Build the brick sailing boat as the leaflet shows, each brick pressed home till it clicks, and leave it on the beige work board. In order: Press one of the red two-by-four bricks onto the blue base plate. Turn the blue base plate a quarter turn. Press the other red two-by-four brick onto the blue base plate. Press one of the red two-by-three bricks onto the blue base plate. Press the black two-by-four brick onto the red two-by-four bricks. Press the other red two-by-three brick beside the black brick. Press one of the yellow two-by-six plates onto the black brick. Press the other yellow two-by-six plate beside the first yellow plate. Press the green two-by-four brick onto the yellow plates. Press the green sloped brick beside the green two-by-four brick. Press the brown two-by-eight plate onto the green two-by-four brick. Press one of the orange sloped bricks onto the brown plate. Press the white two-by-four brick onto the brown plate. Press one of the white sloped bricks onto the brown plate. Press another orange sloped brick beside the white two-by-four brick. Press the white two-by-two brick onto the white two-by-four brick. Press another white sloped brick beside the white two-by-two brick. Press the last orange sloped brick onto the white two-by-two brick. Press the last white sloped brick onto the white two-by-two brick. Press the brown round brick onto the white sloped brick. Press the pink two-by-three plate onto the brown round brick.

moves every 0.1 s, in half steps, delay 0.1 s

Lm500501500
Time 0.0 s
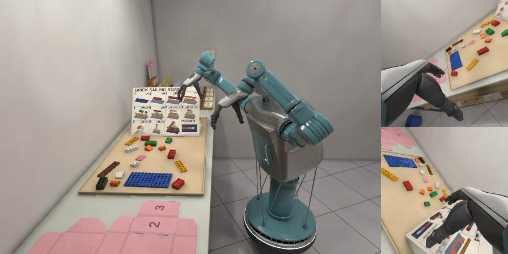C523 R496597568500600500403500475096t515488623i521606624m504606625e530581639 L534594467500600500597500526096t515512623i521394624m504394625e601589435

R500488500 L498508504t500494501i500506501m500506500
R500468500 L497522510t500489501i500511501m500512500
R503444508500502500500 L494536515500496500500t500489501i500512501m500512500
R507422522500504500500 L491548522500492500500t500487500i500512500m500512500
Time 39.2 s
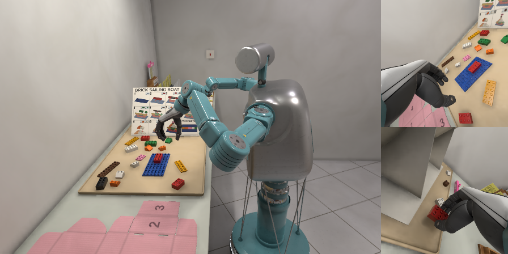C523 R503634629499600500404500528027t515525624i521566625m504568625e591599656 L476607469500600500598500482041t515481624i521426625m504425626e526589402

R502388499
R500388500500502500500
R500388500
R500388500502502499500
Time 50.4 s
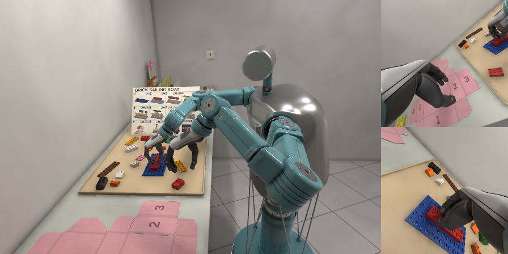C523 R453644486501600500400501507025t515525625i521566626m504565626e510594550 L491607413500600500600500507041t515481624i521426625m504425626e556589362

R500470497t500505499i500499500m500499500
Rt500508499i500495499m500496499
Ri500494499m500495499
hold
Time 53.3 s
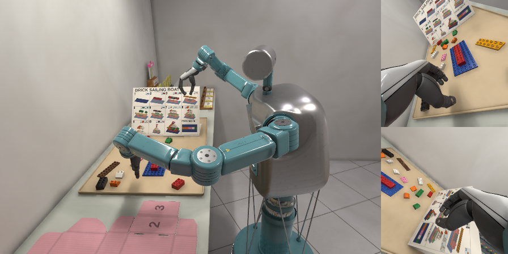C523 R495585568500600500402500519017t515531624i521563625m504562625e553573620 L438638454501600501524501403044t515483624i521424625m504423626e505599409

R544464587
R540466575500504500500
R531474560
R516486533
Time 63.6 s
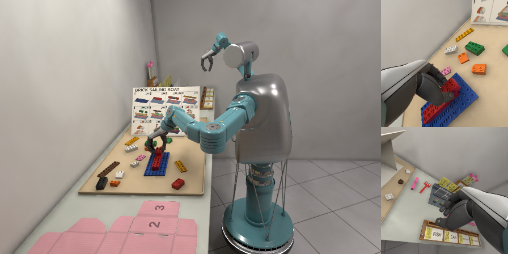C523 R525576673500600500411501545017t515531624i521563625m504562625e591576693 L454643507500600501599500490025t515473624i518433625m503434625e517597441

Lt500501500i500499500m500499500
L500498500
L499482498
L496464495t500500499i499499500m500499500
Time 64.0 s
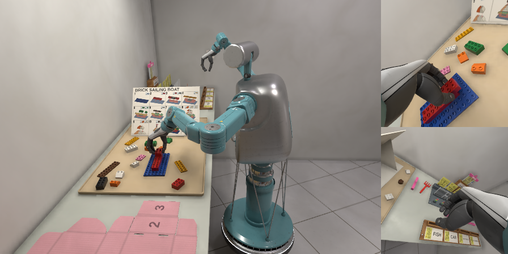C523 R525576673500600500411501545017t515531624i521563625m504562625e591576694 L454643507500600501599500490029t515476624i518431625m503432626e517596441

L482450483500498500500t500504500i500496500m500495500
L466446468500494500500t500509500i501489500m501490500
L445464451500494500500i502491500m501492500
L430486438500494500500t500504500i502496500
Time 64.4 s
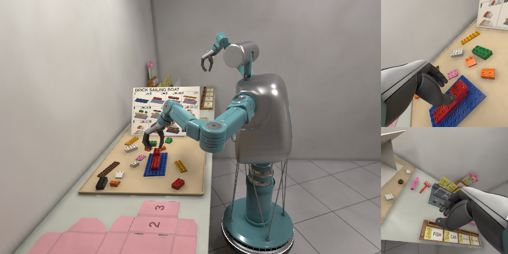C523 R525576673500600500411501545017t515531624i521563625m504562625e591576694 L449633502500600501600500492041t515481624i519424625m503426626e516595441

L424502430498494501500i502501500m500500499
L424510430498494501500t500499500e489498506
L425512432498494501500
L425512432498492501500
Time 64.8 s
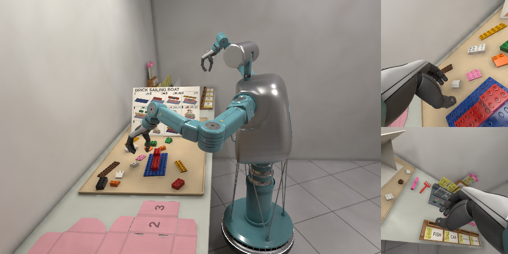C523 R525576673500600500411501545017t515531624i521563625m504562625e591576693 L432633487500600500600500497045t515483624i521423625m504424625e514595443

L424516430498492501500
L424514430498494501500
L425514432498494501500
L426514433498494501500
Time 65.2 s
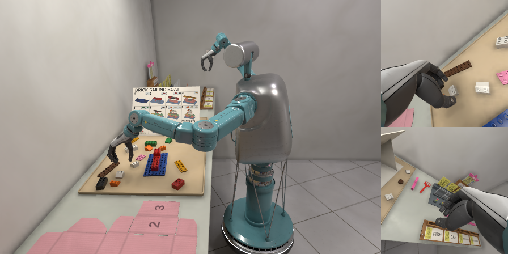C523 R525576673500600500411501545017t515531624i521563625m504562625e591576694 L416636472501600500600499502044t515483624i521423625m504424625e506597448

L432512438498494501500
L443510448498494501500
L456506463
L470504475
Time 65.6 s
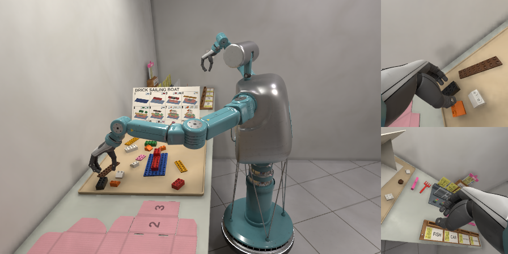C523 R525576673500600500411501545017t515531624i521563625m504562625e591576693 L403638460501600500600499506044t515483624i521423625m504424625e497598458

L485502487
hold
hold
hold
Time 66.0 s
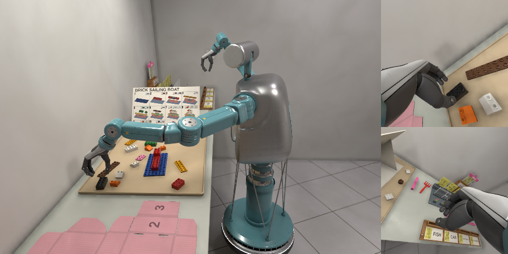C523 R525576673500600500411501545017t515531624i521563625m504562625e591576693 L400639458500600499600500506044t515483624i521423625m504424625e495598460

L498524501500498500500
L498544501e503510498
L500546500
L500536500t500497500i500503500m500502500
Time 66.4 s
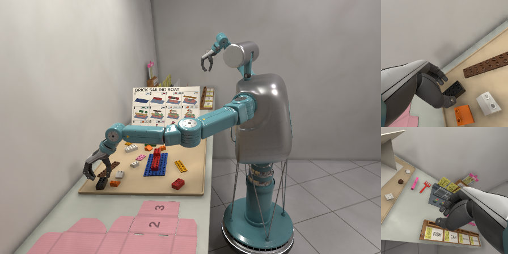C523 R525577673501600500411501545017t515531624i521563625m504562625e591576694 L399646458500600499600500507044t515483624i521423625m504424625e496600460

L500528500t500495500i500505500m500504500
L500520500
L500512500t500496500i500505500m500504500
Lt500496500i500505500m500504500
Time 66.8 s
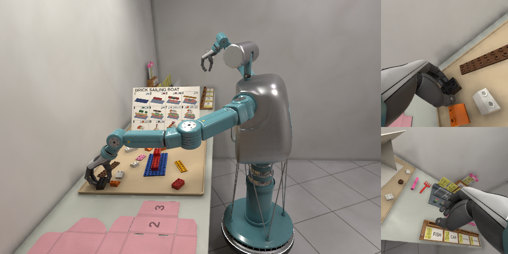C523 R525576673500600500411501545017t515531624i521563625m504562625e591576693 L400650458500600499600500507035t515479624i521429625m504428625e496601460

Li500505500m500504500
Lt500496500i500505500m500504500
Lt500501500i501500500m500504500
Lt499500500i500501500m500499500
Lt500494499i500504499m501500500
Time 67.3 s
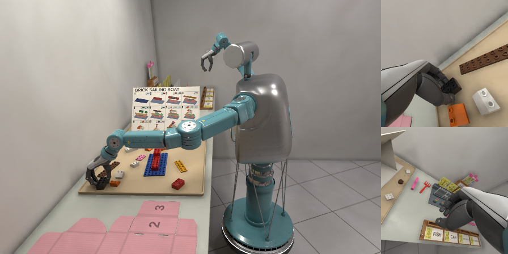C523 R525576673500600500411501545017t515531624i521563625m504562625e591576693 L400650458500600499600500507030t515477625i521432626m504432625e496601460

L500496500t501487497i499508498m500502499
L501478504500502500500t501484497i499509498m500504499
L505458516501504502500t501486497
L517452545500508500500i500510498m500505499
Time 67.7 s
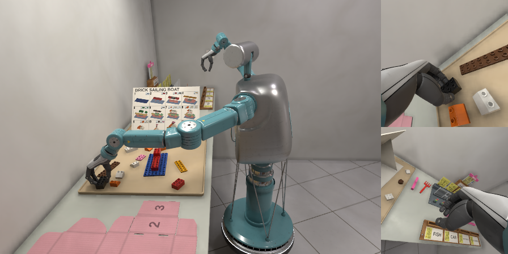C523 R525576673501600500411501545017t515531624i521563625m504562625e591576693 L400647459500600500600500506027t515474624i521433625m504432625e496600459

L528460572500512500500i500511497
L534472593500514500500
L536482599500516500500
L537488600502516499500e507494492
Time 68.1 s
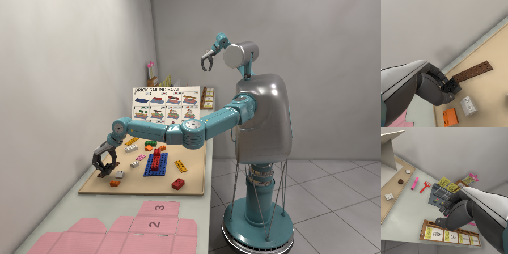C523 R525576673501600500411501545017t515531624i521563625m504562625e591576693 L406640475499600499600501497027t515475624i521433625m504432625e500599455

L537490600502516499500e502492499
L538490599502516499500
L538490599502516499500
L537490600500514497500
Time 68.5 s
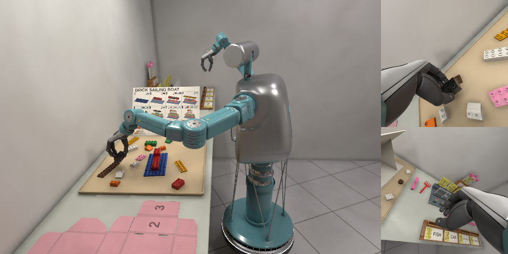C523 R525576673501600500411501545017t515531624i521563625m504562625e591576694 L414637496500600500599500485027t515475624i521434625m504432625e500598455

L535490602500514500500
L535488602500516500500
L537488600502516499500e475496530
L537488600502516499500e474492532
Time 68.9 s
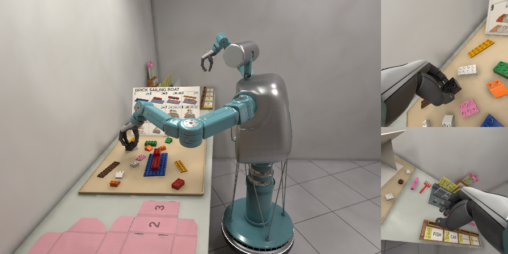C523 R525576673501600500411501545017t515531624i521563625m504562625e591576694 L422635518500600500597500474027t515475624i521434625m504432625e495598461

L537490600500516500500
L537488600500514500500
L537488600502514499500
L537490600502516499500
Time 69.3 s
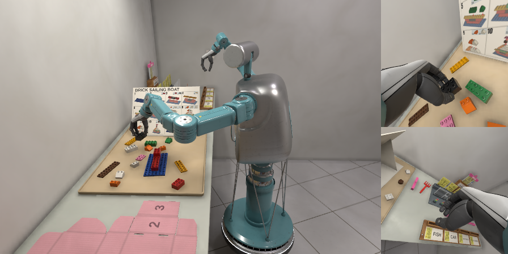C523 R525576673500600500411501545017t515531624i521563625m504562625e591576693 L430632540500600500593500464027t515475624i521434625m504432625e489598470

L536490599500516500500
L536488599500516500500e473492564
L536488596500514500500e476488564
L532492584500512500500
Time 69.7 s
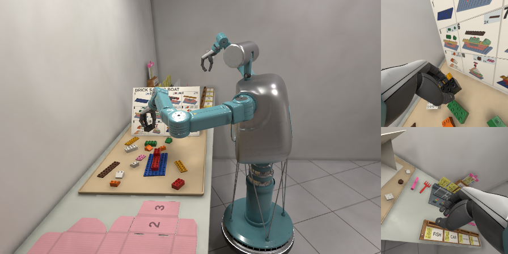C523 R525576673501600500411501545017t515531624i521563625m504562625e591576694 L438630561500600500588500453027t515475624i521434625m504432625e483596484

L524494567500510500500
L514494537
L504498512
hold
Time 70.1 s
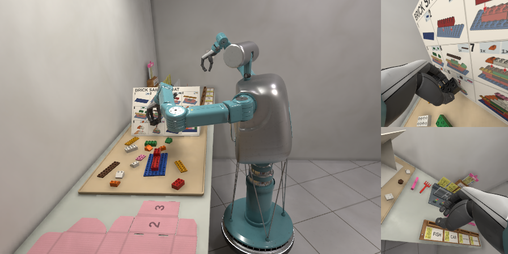C523 R525576673500600500411501545017t515531624i521563625m504562625e591576694 L442629573500600499585500448027t515475624i521434625m504432625e481596491

hold
hold
hold
B500500503
B500500513
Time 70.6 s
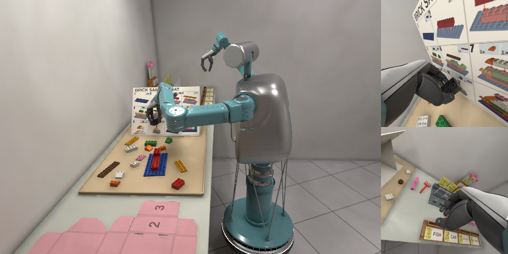C523 R525576673500600500411501545017t515531624i521563625m504562625e591576693 L442629573500600500585500448027t515475624i521434625m504432625e481596490

L500500500 B500500528
B501500542
B501500553
B501500561
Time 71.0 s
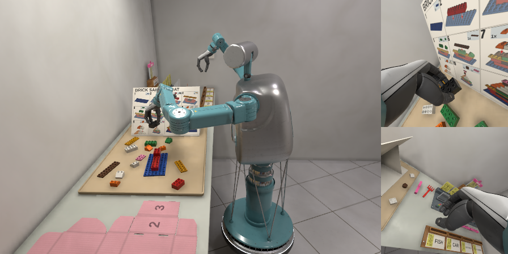C523 R513576665500600500407501536017t515531624i521563625m504562625e574576692 L441629558500600500590500457027t515475624i521434625m504432625e489596477

B501499567
B501499571
B501500570
B501500566
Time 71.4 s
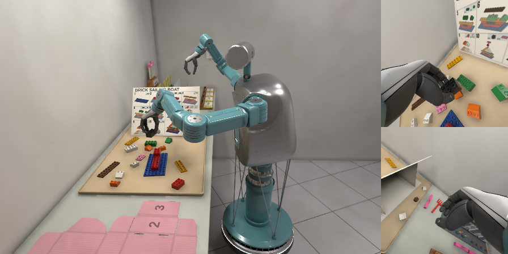C523 R492577645501600500401501516017t515531624i521563625m504562625e545576684 L444629525500600500597500477027t515475624i521434625m504432625e508596456

B500500560
B500499551
B500499539
B501500526
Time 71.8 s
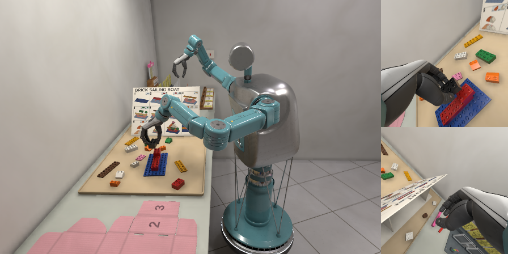C523 R478576626501600500400501498017t515531624i521563625m504562625e525576674 L451629499500600500600500494027t515475624i521434625m504432625e525596444

B501500512
hold
hold
hold
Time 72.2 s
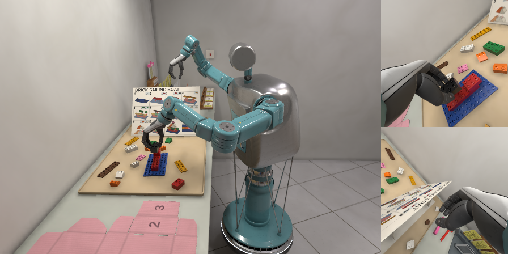C523 R475576622501600500400501495017t515531624i521563625m504562625e522576673 L453629494500600500600500497027t515475624i521434625m504432625e528596442

hold
L502514499
L504526499
L505530496
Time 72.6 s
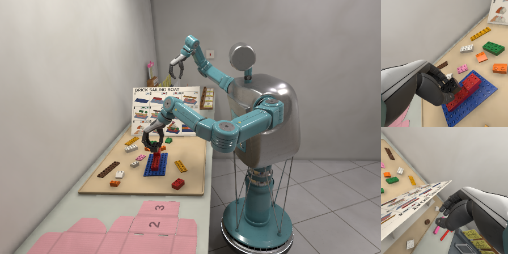C523 R475576622501600500400501495017t515531624i521563625m504562625e522576673 L453631495500600500600500497027t515475624i521434625m504432625e528597442

L503524498
L502514499
hold
hold
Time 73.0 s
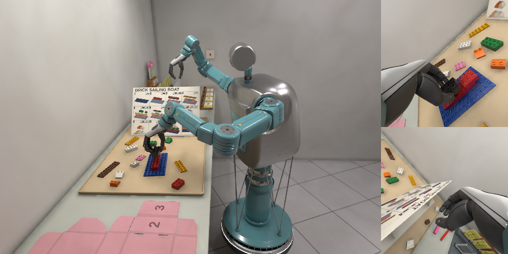C523 R475576622501600500400501495017t515531624i521563625m504562625e522576673 L454635494500600500600500497027t515475624i521434625m504432625e529599441

Lt502486497m500505498
L500502500500498500500
L496508501500490503500
L490516503500484503500
